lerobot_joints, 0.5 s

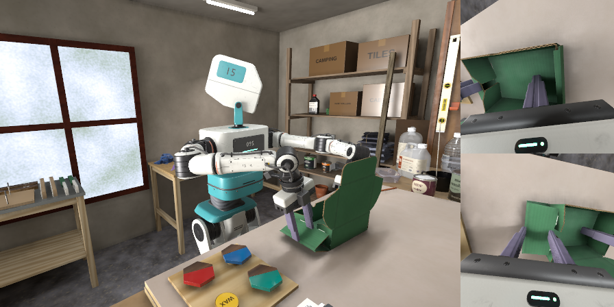R joints 96 39 -90 78 106 -82 46, 555 -169 87, 3 30 -95, 12 94 31, 57. L joints 89 14 -84 57 102 -83 35, 577 25 52, -4 -34 -94, 11 93 -34, 0. Torso joints 355. Base. Camera 956 -791 502, -75 62 -22, 64 77 -3
{"right_j1.pos": 96.1, "right_j2.pos": 38.8, "right_j3.pos": -90.0, "right_j4.pos": 77.7, "right_j5.pos": 106.5, "right_j6.pos": -82.1, "right_j7.pos": 45.6, "right_grip.pos": 44, "left_j1.pos": 88.8, "left_j2.pos": 14.5, "left_j3.pos": -84.0, "left_j4.pos": 57.0, "left_j5.pos": 102.3, "left_j6.pos": -82.7, "left_j7.pos": 34.9, "left_grip.pos": 0, "t1.pos": 354.8, "forward.pos": 0.0, "left.pos": 0.0, "turn_left.pos": 0.0}

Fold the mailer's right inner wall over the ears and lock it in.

{"right_j1.pos": 87.8, "right_j2.pos": 47.9, "right_j3.pos": -82.6, "right_j4.pos": 79.0, "right_j5.pos": 117.0, "right_j6.pos": -73.3, "right_j7.pos": 34.9, "right_grip.pos": 38, "left_j1.pos": 87.9, "left_j2.pos": 14.0, "left_j3.pos": -84.5, "left_j4.pos": 56.3, "left_j5.pos": 102.0, "left_j6.pos": -82.2, "left_j7.pos": 34.4, "left_grip.pos": 0, "t1.pos": 357.8, "forward.pos": -0.2, "left.pos": 0.0, "turn_left.pos": 0.0}
